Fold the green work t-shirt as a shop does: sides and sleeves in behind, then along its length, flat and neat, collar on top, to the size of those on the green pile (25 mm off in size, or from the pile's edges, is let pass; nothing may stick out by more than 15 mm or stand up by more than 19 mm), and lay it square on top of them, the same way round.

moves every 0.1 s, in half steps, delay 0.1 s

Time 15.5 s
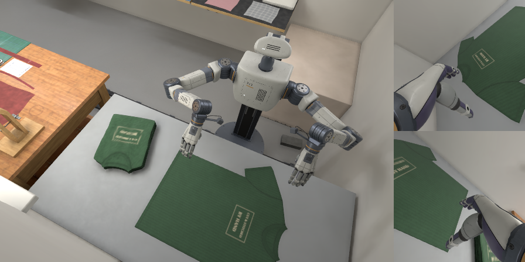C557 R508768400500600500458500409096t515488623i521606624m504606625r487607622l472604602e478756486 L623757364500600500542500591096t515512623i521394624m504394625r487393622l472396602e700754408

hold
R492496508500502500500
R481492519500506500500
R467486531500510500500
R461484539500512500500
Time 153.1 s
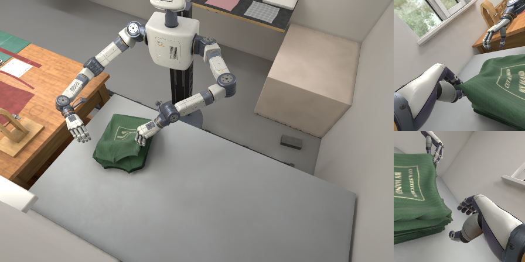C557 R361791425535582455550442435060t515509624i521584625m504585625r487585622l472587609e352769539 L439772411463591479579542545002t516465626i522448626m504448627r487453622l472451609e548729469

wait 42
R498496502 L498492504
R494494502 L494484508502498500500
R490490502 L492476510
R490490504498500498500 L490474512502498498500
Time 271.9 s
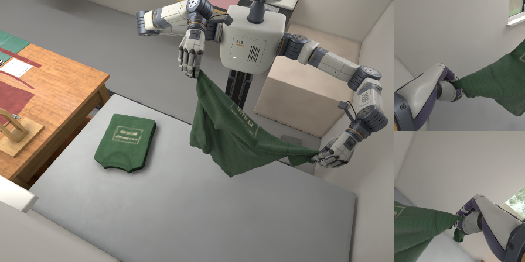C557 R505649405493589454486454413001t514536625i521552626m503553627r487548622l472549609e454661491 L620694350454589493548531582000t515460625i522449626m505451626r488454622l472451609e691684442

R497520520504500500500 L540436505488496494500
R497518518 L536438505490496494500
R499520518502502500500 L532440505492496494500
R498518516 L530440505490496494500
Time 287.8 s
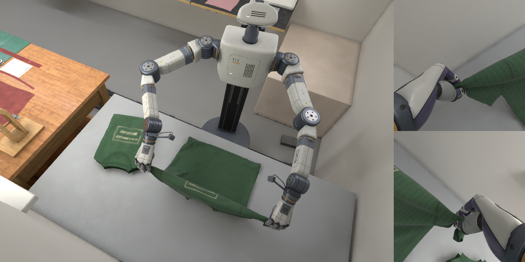C557 R452779373493597475476474407001t513536625i521552626m503553626r487548622l473549609e448730490 L591777311481596480541527587000t515460625i522449626m505451627r488454622l472451609e640731417

hold
hold
hold
hold
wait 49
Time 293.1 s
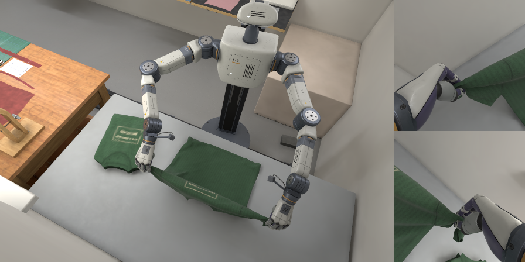C557 R452779373493597475476474407001t513536625i521552626m503553626r487548622l473549609e448730490 L591777311481596480541527587000t515460624i522449626m505451627r488454622l472451609e640731417

L498516504500498498500
L494532506500498496500
L490548510
L486554512498500496500
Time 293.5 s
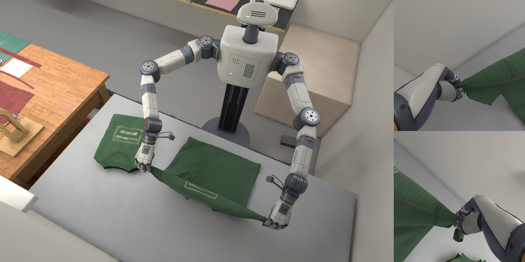C557 R452778373493597475476474407001t513536625i521552626m503553626r487548622l473549609e448730490 L590781311482596480541526588000t515460624i522449626m505451627r488454622l472451609e640733418

L486560514498498494500
L486560512498498494500
L486560512498498494500e490516502
L488558512498498494500
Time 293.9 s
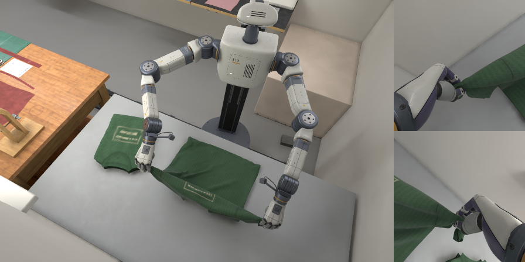C557 R452779373493597475476474407001t513536625i521552626m503553626r487548622l473549609e448731490 L588793314486597478541526588000t515460624i522449626m505451627r488454622l472451609e639738418

L490550510
L490542510498500496500
L494524506
hold
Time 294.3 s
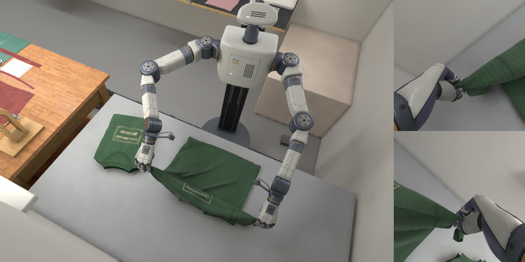C557 R452779373493597475476474407001t513536625i521551626m503553626r487548622l473549609e448731490 L586803316489597477541526588000t515460624i522449626m505451627r488454622l472451609e637741419

hold
hold
hold
hold
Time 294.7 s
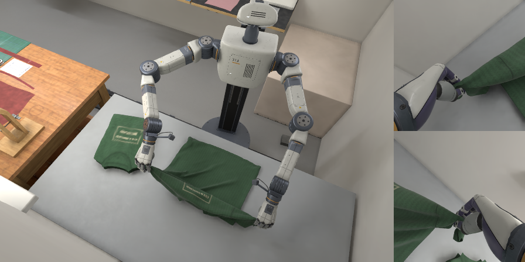C557 R452779373493597475476474407001t513536625i521551626m503553626r487548622l473549609e448731490 L586803316489597477541526587000t515460624i522449626m505451627r488454622l472451609e637741419

L502498498t505466481i497520490m500509493r499496501l499497501
L504498498t502491495i499499499m499490500r498482502l497485502
L504498498t500519500i500476501m499476500r499473501l498472501
L506500498t500529501i499475500m500474500r500474500l501472499
L506498498t500533501i499477499m501481499r502485499l502481498
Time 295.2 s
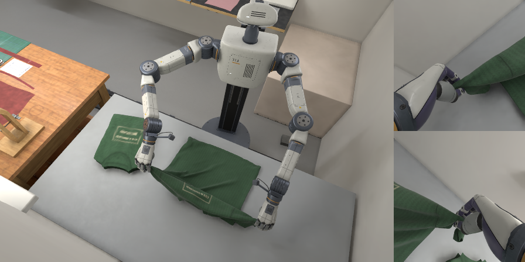C557 R452779373493597475476474407001t513536625i521551626m503553626r487548622l473549609e448731490 L586803316489597476541526587014t515465623i522437627m504436627r486433623l470431611e637741419

L506498498t500517500i499487498m500487499r501490498l502490498
L506498498t500505499i500494499m500493499r501494499
L506498498t500499500m500496500
L506498498r500498500
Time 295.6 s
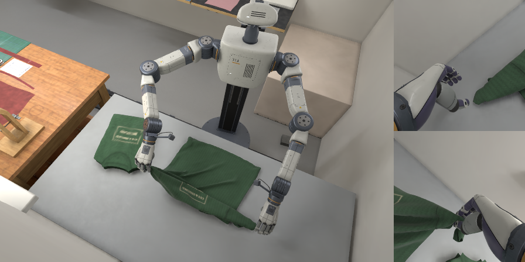C557 R452779373493597475476474407001t513536625i521551626m503553626r487548622l473549609e448731490 L588803315489597477541526587055t515488624i521419625m504419625r488419622l472416609e637741419

L506498496
L506498498
L504500498
hold
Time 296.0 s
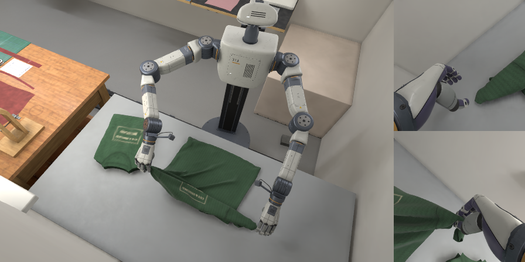C557 R452779373493597475476474407001t513536625i521551626m503553626r487548622l473549609e448731490 L589802315489597477541526587054t515488624i521418625m504418626r488418622l472416609e637741419

L500500500
hold
hold
hold
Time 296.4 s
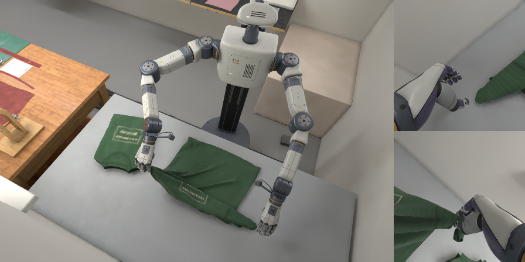C557 R452779373493597475476474407001t513536625i521551626m503553626r487548622l473549609e448731490 L589802315489597477541526588054t515488624i521418625m504418626r488418622l472416609e637741419

L504486502502494500500
L510472504502488502500
L514460510502484502500
L516460516504484502500e542452501
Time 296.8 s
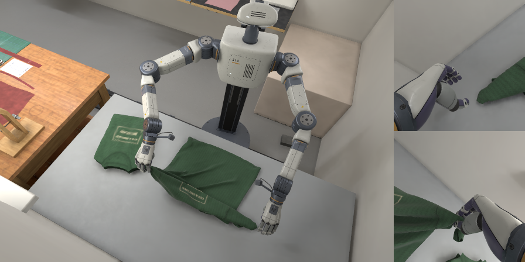C557 R452779373493597475476474407001t513536625i521551626m503553626r487548622l473549609e448731490 L591798315490597477535525590054t515488624i521418625m504418626r488418622l472416609e642736418

L515458524504484500500
L513458530504482500500
L511460538504478502500
L509462544504478502500
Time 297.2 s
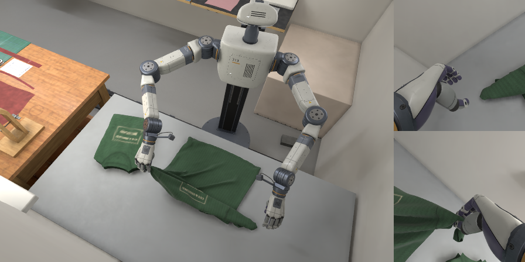C557 R452779373493597475476474407001t513536625i521551626m503553626r487548622l473549609e448731490 L594789321493597478522523595054t515488624i521418625m504418626r488418622l472416609e651727419

L507466552506476502500
L504470558506476502500
L500476564506474502500
L498482568506474502500e526478507
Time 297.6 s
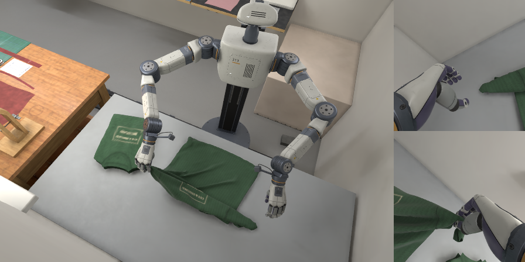C557 R452779373493597475476474407001t513536625i521551626m503553626r487548622l473549609e448731490 L595783333495598480505520598054t515488624i521418625m504418626r487418622l472416609e659723421

L496486572506474502500
L494490574506474502500
L490496576508474502500
L488500576508472502500
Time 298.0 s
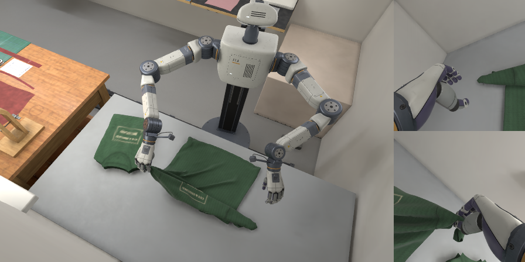C557 R452778373493597475476474407001t513536625i521551626m503553626r487548622l473549609e448731490 L594781348497598482487517598054t515488624i521418625m504418626r487418622l472416609e663721423

L486504576508472502500e490496496
L484508578508472500500e486496494
L484512578508472500500e482502493
L484516578508470502500e478508491
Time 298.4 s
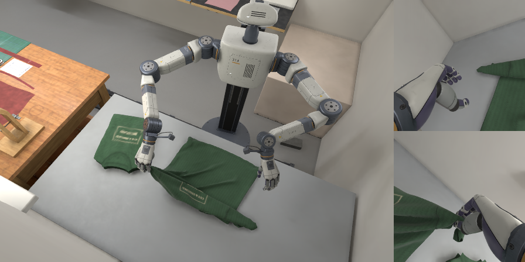C557 R452779373493597475476474407001t513536625i521552626m503553626r487548622l473549609e448731490 L592782364499599486467513594054t515488624i521418625m504418626r487418622l472416609e661720422

L482520575508470502500e470510489
L482524575508472500500e468514489
L480528573508472500500e468516489
L480528571508472502500
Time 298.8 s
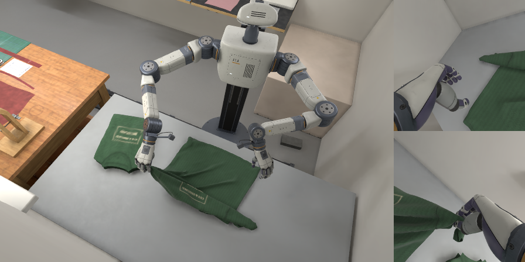C557 R452779373493597475476474407001t513536625i521552626m503553626r487548622l473549609e448731490 L588786379500599489449509585054t515488624i521418625m504418626r487418622l472416609e656723420

L480530567508474502500
L482532565508474502500
L482536561506476500500e462524493
L482538557506476500500e458506491
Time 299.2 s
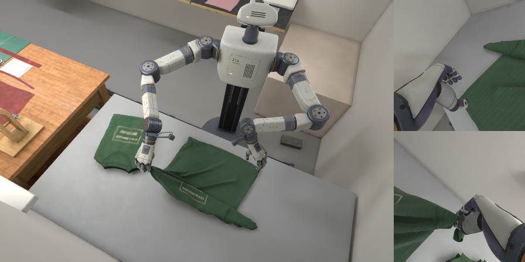C557 R452778373493597475476474407001t513536625i521552626m503553626r487548622l473549609e448730490 L585792392500600494434505575054t515488624i521418625m504418626r487418622l472416609e648728418

L483540548506476500500e456498491
L485540544506476502500e460500493
L487540538506478502500e468512497
L489542532504480502500e472522499
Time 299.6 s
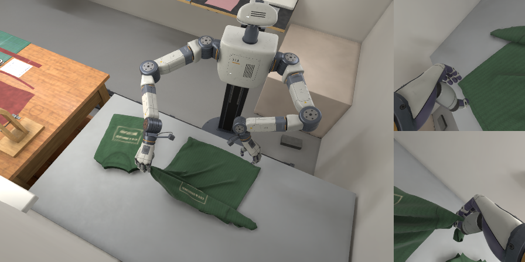C557 R452778373493597475475474407001t513536625i521552626m503553626r487548622l473549609e448730490 L582800402500600497422502563054t515488624i521418625m504418626r487418622l472416609e640729417

L491544526504482500500
L493544518504484500500
L494540512504484502500
L498534508502486502500
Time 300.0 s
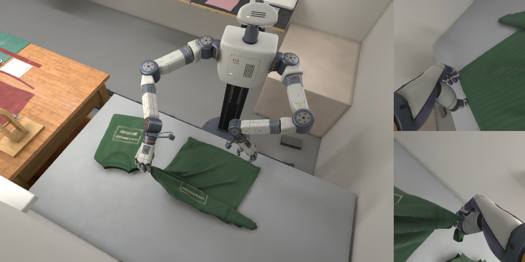C557 R452779373493597475476474407001t513536625i521552626m503553626r487548622l473549609e448731490 L580809406500600500415500553054t515488624i521418625m504418626r487418622l472416609e636736418

L500522504
hold
hold
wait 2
L500502500
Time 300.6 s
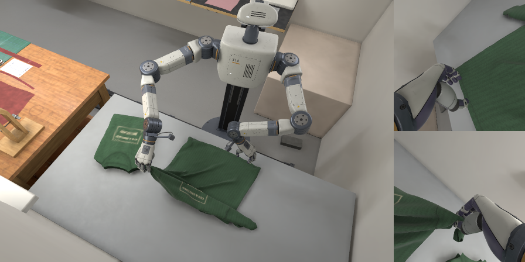C557 R452779373493597475476474407001t513536625i521552626m503553626r487548622l473549609e448731490 L580812407500600500413500550054t515488624i521418625m504418626r487418622l472416609e635738418

L498506498
L498510496
L498512496
L498512496
